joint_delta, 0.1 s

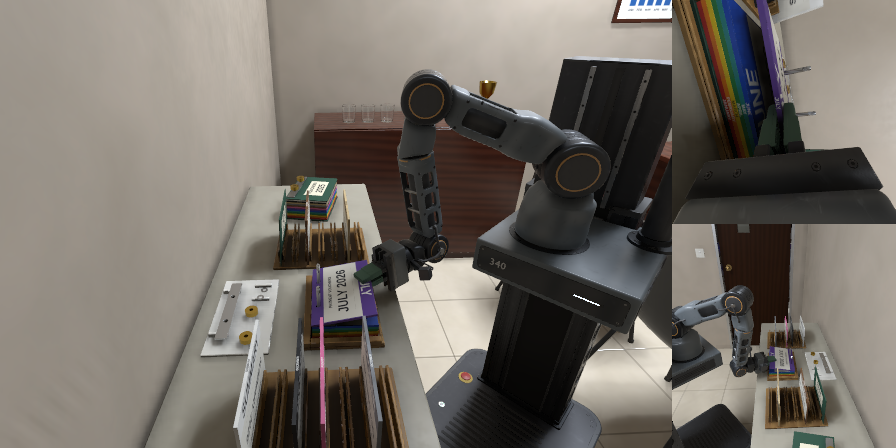R joints 55 61 132 139 90 -93, 386 -249 66, 96 -23 -16, 13 -12 98, 5. Torso joints 546. Base. Camera 908 212 569, -61 -64 -46, -72 70 -1

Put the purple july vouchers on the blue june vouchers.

R500500500500501500510 B500500500
